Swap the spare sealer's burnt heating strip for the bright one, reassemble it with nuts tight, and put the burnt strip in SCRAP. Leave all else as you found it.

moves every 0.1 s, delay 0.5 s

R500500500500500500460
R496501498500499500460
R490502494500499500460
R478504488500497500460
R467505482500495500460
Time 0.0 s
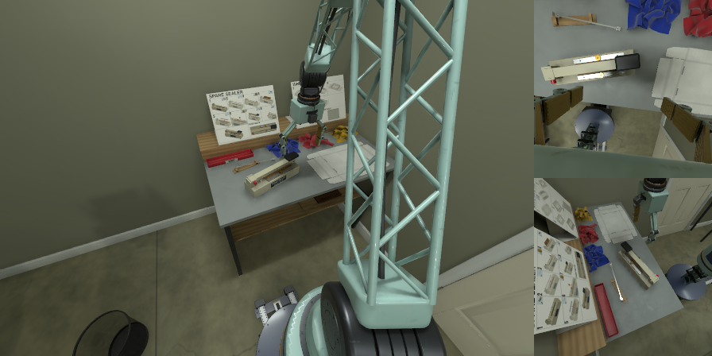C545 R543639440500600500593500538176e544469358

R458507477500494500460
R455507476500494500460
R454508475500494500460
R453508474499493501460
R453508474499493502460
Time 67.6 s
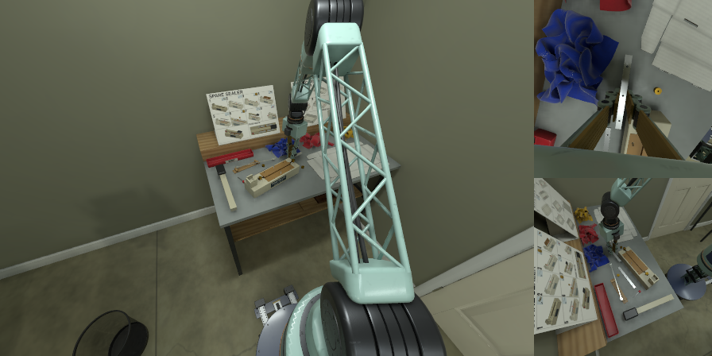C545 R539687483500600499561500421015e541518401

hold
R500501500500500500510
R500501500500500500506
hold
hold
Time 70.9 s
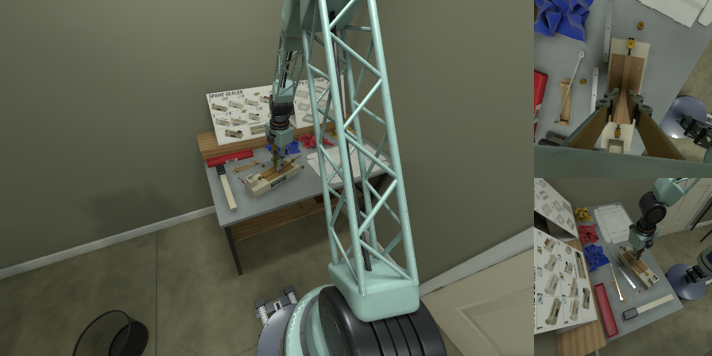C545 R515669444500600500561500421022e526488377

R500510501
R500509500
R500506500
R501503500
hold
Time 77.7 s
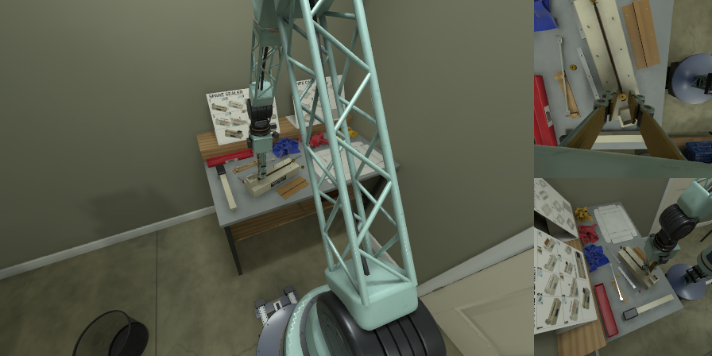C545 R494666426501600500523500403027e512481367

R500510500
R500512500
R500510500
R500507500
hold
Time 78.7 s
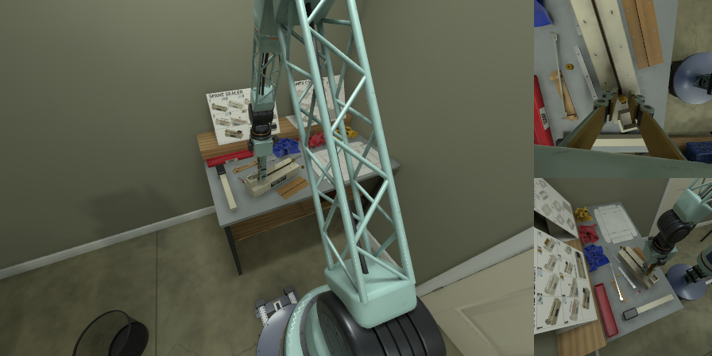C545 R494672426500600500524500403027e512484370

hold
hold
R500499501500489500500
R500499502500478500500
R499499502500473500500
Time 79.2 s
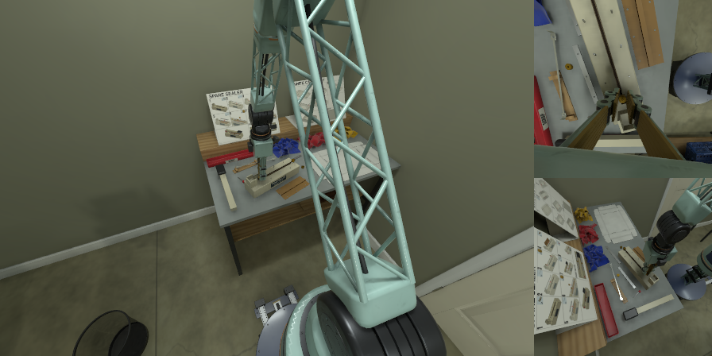C545 R494672426500600500524500403018e512485371

R499499502501473500500
R499499502501473500500
R499499502500474501500
R499499501500474501500
R499499501501476500500
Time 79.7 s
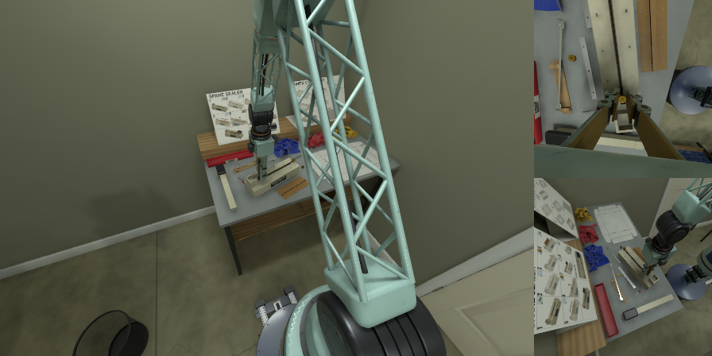C545 R494672427500600499548499412018e512485371

R499499501501485499500
hold
hold
R500500500500500500510
R500499500501500499504
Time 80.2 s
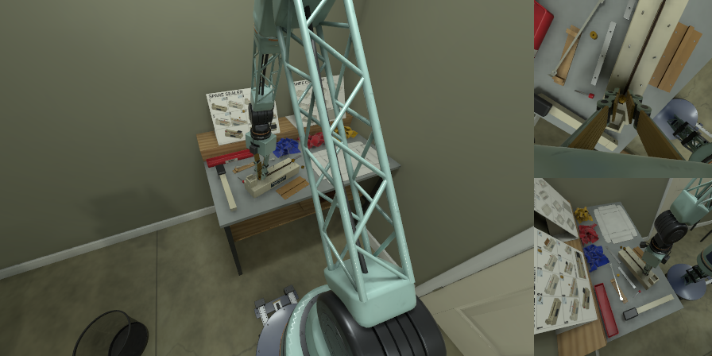C545 R493672428500600500584500445018e511485371

hold
hold
hold
hold
R501500500500503500500
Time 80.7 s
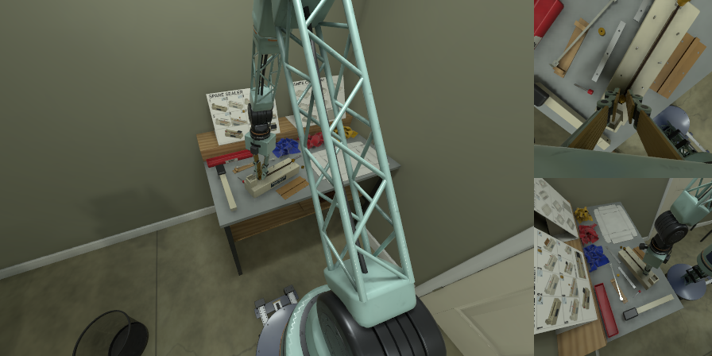C545 R493672428500600500586500450023e511485371

R501501499500516500500
R503500498500528500500
R505500500500522500500
R506500500
R494500491
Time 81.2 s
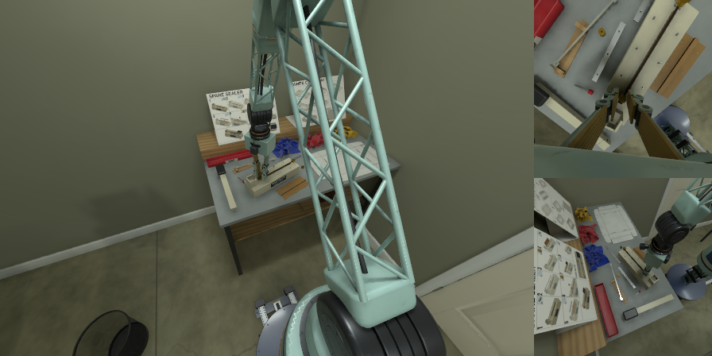C545 R493671428500600500585500448022e511485371

R482500481
R481500485
R491500499
R508501514
R520501520
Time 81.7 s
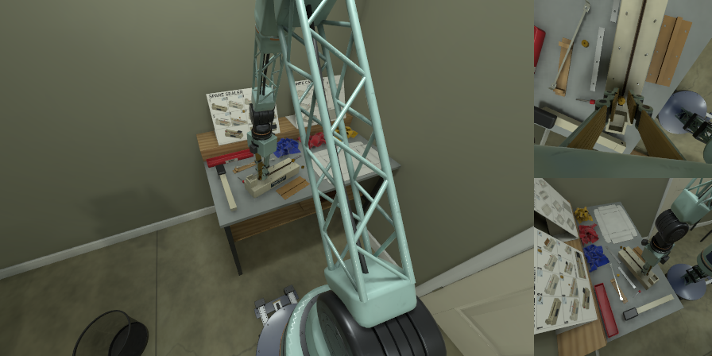C545 R494672427499600500567501426023e511484370

R519500514
R508500500
R491500486
R480500480
R481500485
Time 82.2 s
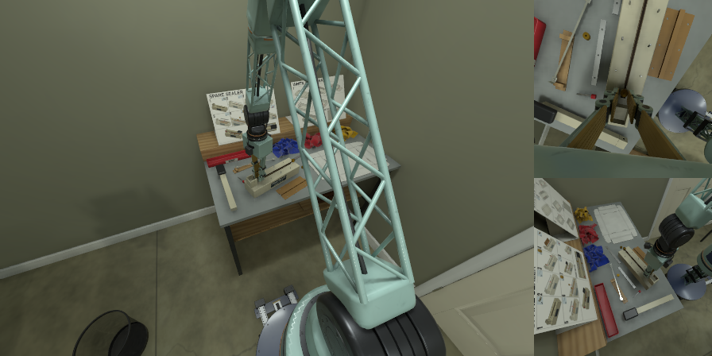C545 R493671428500600499568499426022e511485371

R492500499
R508501513
R520501520
R519500514
R508500501
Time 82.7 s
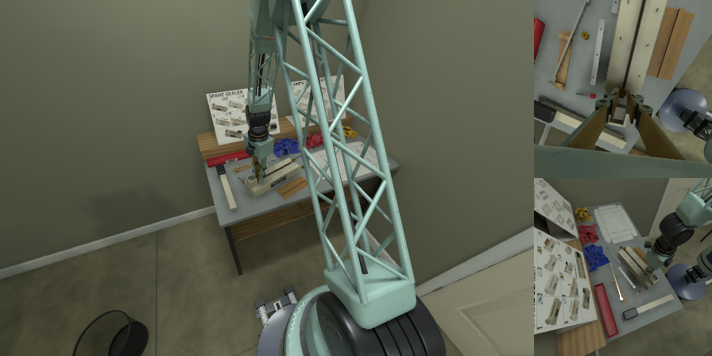C545 R490671423500600500568500427022e508484369

R491500486
R480500480
R481500485
R492500499
R508500513
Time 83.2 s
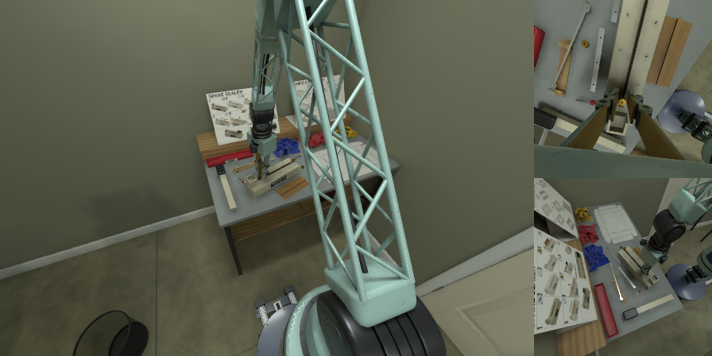C545 R495672428499600499568499427022e513485372

R520500520
R519500514
R508501501
R491500486
R480500480
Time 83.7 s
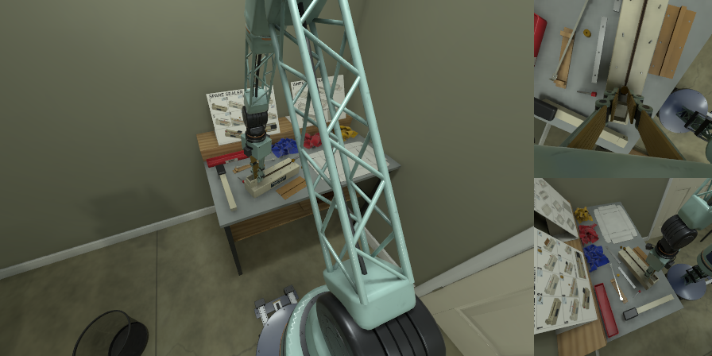C545 R491671425501600500568500427022e509484370

R481500485
R492500499
R508500513
R520500520
R519500515
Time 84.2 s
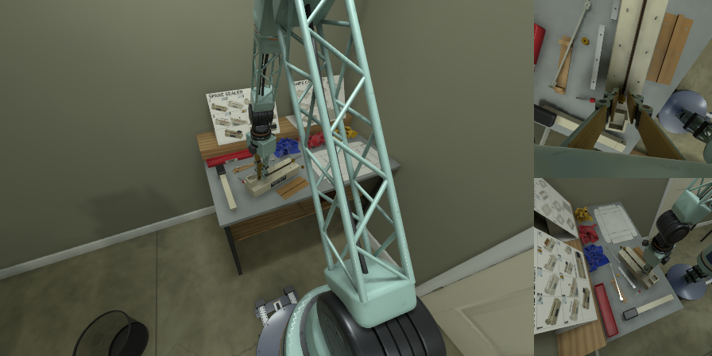C545 R491672424499600501568501427022e510484369

R508500501
R491500486
R480500480
R482500486
R492500499
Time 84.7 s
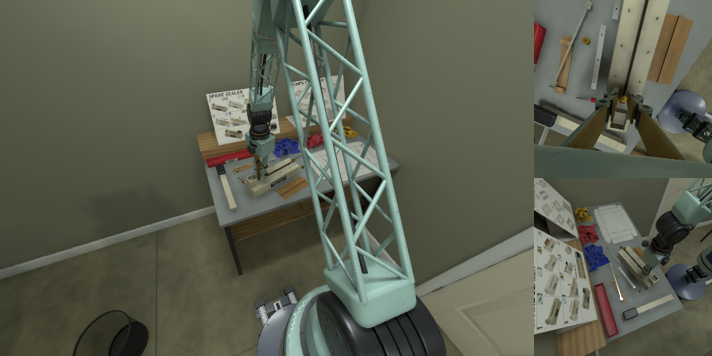C545 R495672428500600499568499427022e512485371

R508501514
R520500520
R519500515
R509500502
R496500493
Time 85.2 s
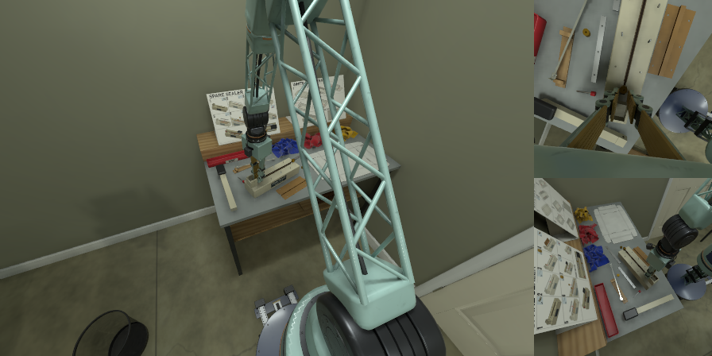C545 R489672424500600501568500427022e508484369

R489500491
R490500493
hold
hold
hold
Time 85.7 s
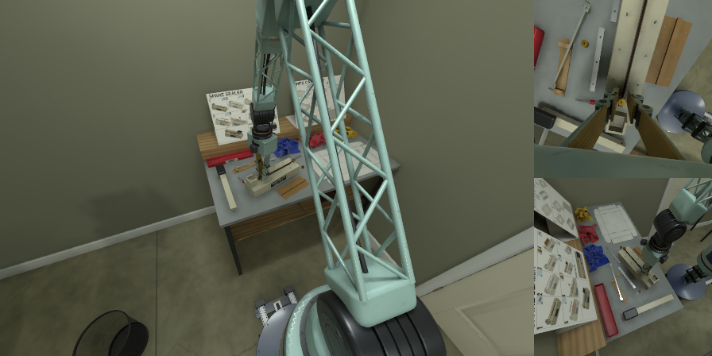C545 R494672428499600499568500427022e512485371

R493500496
R489500495
R501500505
R517500517
R518500514
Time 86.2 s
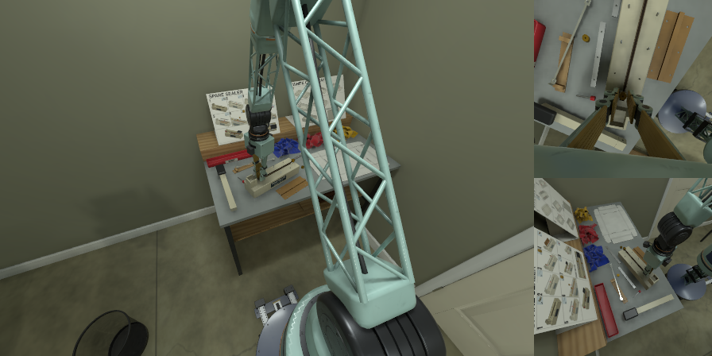C545 R492672426500600500568500427022e510485370

R508500501
R492500487
R481500481
R482500486
R492500499
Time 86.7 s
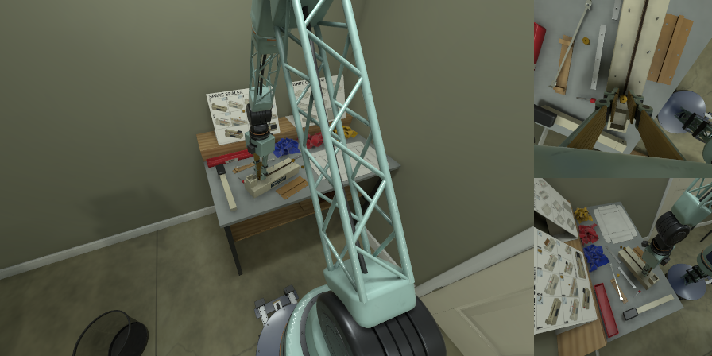C545 R495672428500600499568499427022e512485371

R508500514
R520500521
R519500515
R509501501
R492500487
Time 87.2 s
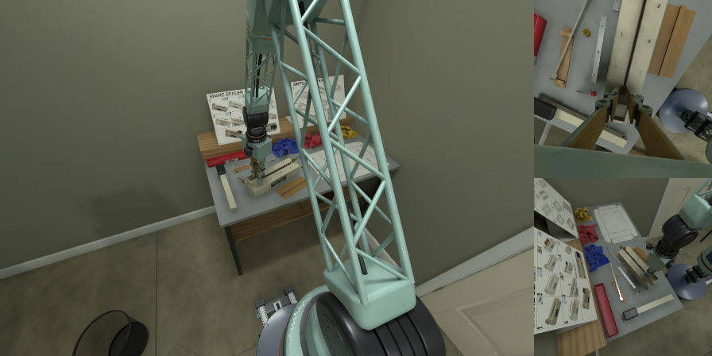C545 R489671424500600501568500427022e508484369

R481500481
R481500486
R491500499
R509500513
R520500521
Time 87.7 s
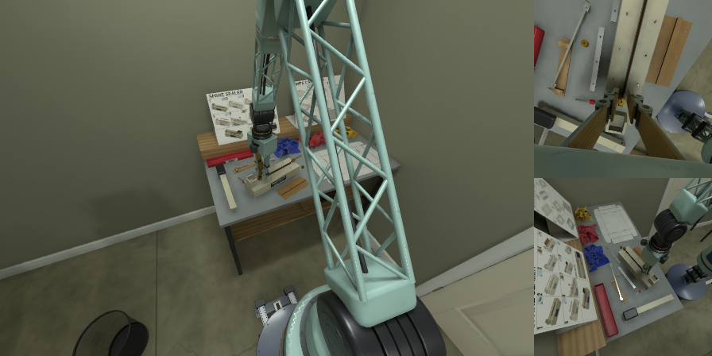C545 R494672427499600500568500427022e511485370

R519500515
R509500501
R492500487
R480500480
R481500486
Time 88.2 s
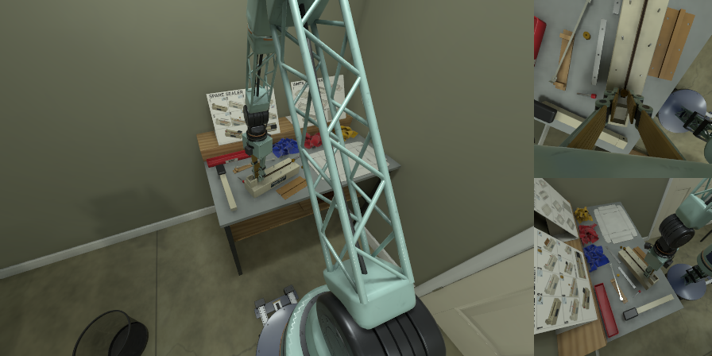C545 R493671428500600500568500427023e511485371

R493500500
R509501515
R520501520
R519500514
R508500501
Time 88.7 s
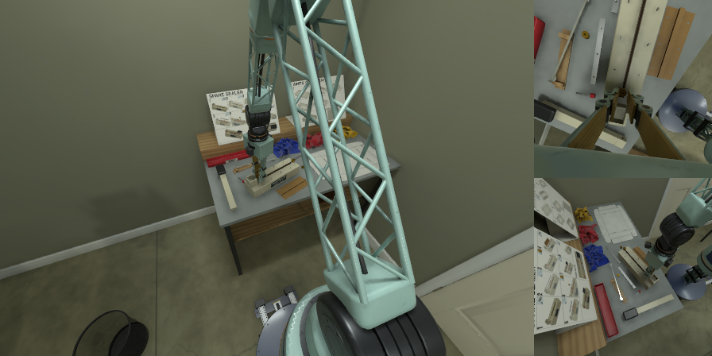C545 R489671423500600501568500427022e508484369

R492500487
R480500480
R482500486
R492500500
R509500514
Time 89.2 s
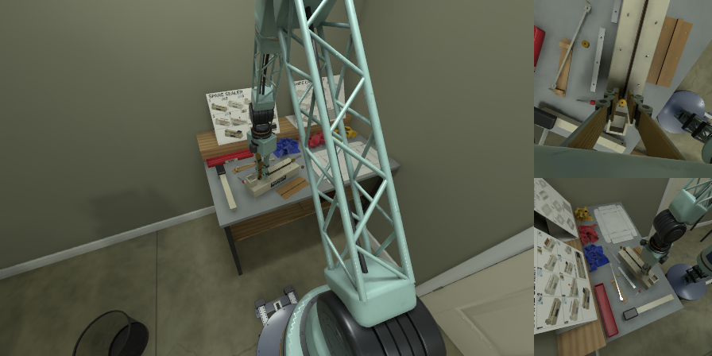C545 R495672428500600499568500427022e513485372

R520500520
R518500514
R508500501
R496498493
R489497492
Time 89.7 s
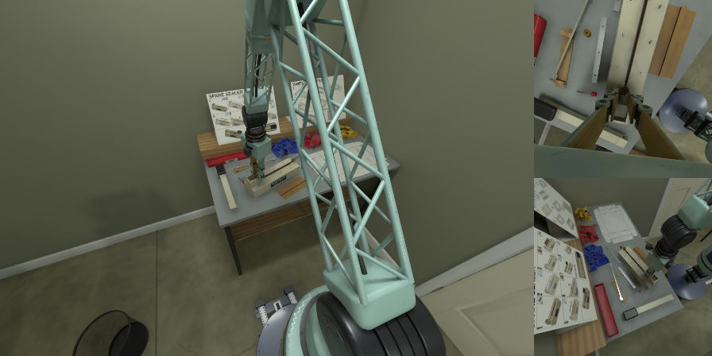C545 R491671425501600500568499427022e509484370

R490498494
hold
hold
hold
R500500500500500500488
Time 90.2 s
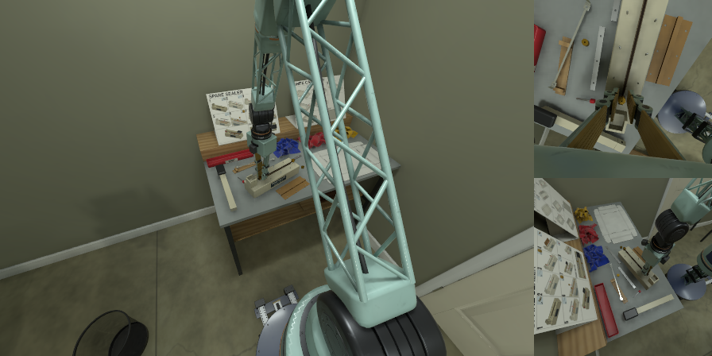C545 R493671427500600500568500427022e511484370

R500500499
hold
hold
hold
hold
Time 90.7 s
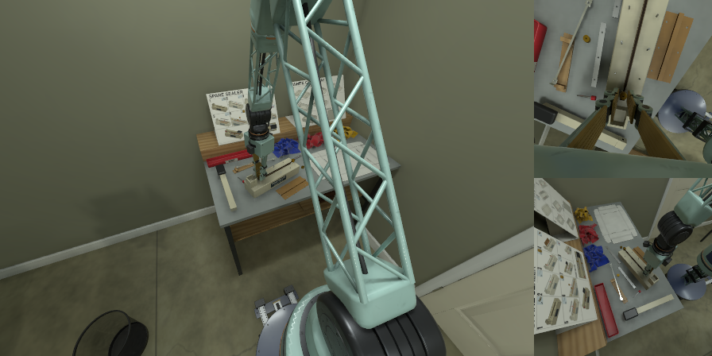C545 R492671426500600500568500427022e510484370

R500499500
R500497500
R500496500
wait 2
R500500500
hold
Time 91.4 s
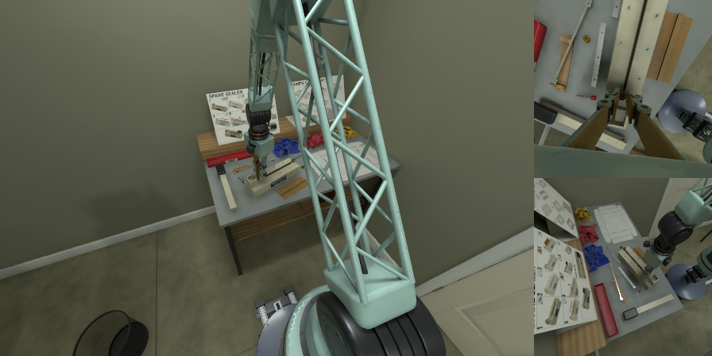C545 R492670426500600500568500427018e510484369

R500498500
R500496500
R500491499
R499486499
R495482497500501500500
R489479493
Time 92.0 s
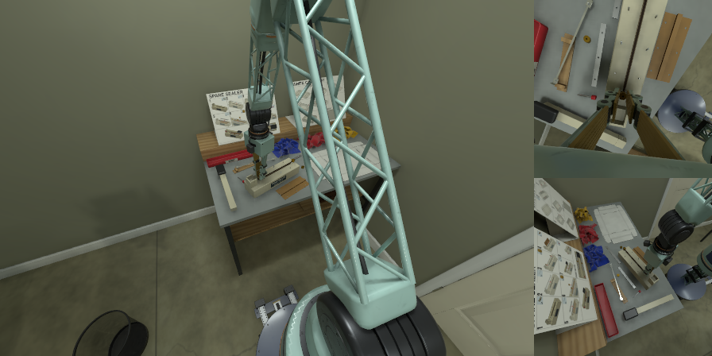C545 R492669426500600500568500427018e511483369

R480481485499502500500
R470486477499504500500
R465496473499504500500
R465507473499504500500
R471519478499503501500
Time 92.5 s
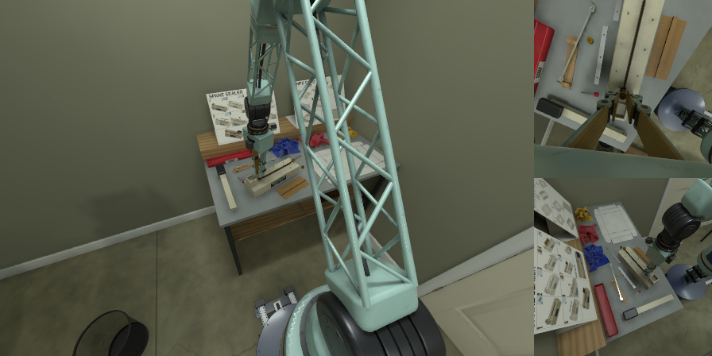C545 R490662424500600500567500426018e511478363

R480531485499502501500
R488540491
R494541496500501502500
R498538498
R500534499
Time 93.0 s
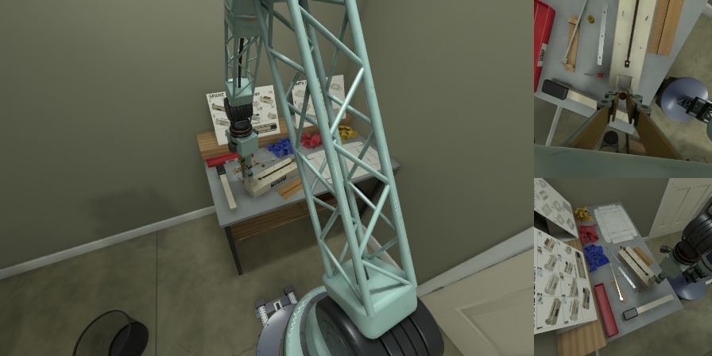C545 R473662412501600500562499422018e499476356

R501529500
R501522501
R500515500
R500509500
R500505500500500500500
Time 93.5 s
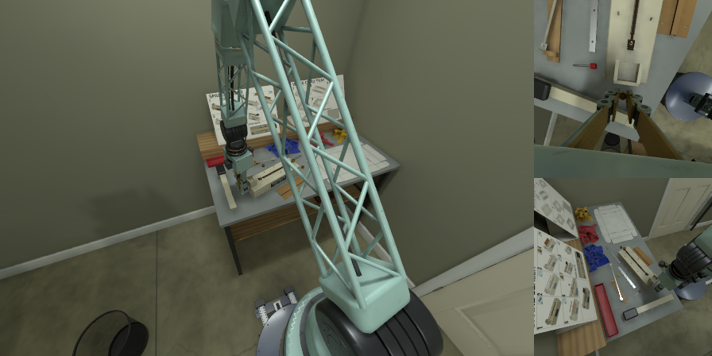C545 R470682409500600499561499421018e491489367

hold
hold
hold
R500500500500500500510
R500500500500500500509
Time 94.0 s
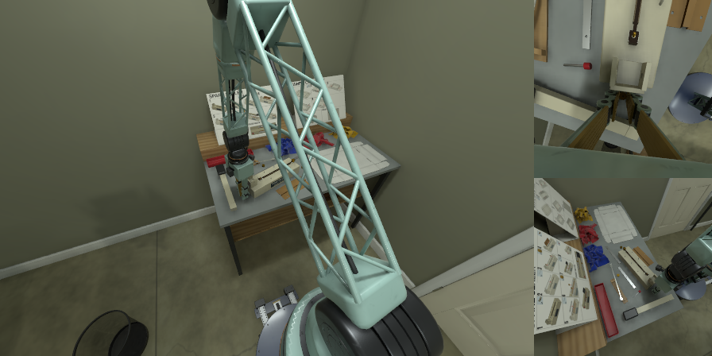C545 R470690409500600500561500421018e489495371

hold
hold
hold
hold
hold
hold
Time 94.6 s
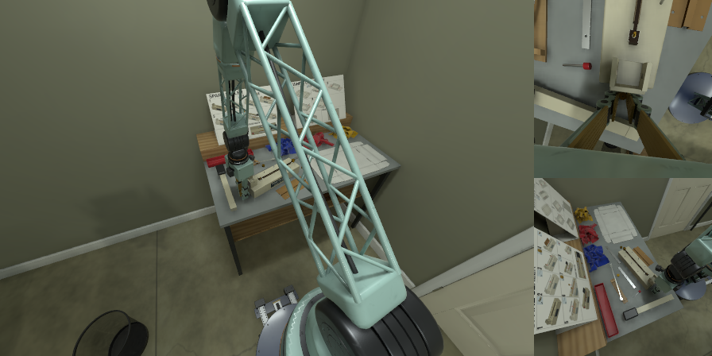C545 R470690409500600500561500421028e489495372

R500496500
R500491500
R501481500
R502472501
R503460502
R504455503500501500500
R508455506499502500500
R514460511499503499500
